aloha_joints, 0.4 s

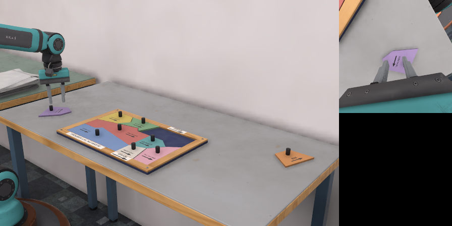R joints 4 -26 132 -1 74 -52, 381 -27 63, 0 -1 -100, -74 67 -1, 38. Camera -720 -1169 586, 81 46 -36, 50 -87 0
[0.078, -0.453, 2.303, -0.011, 1.289, -0.914, 0.34]

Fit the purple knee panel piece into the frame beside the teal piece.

[-0.059, -0.439, 2.312, 0.001, 1.265, -0.779, 0.34]
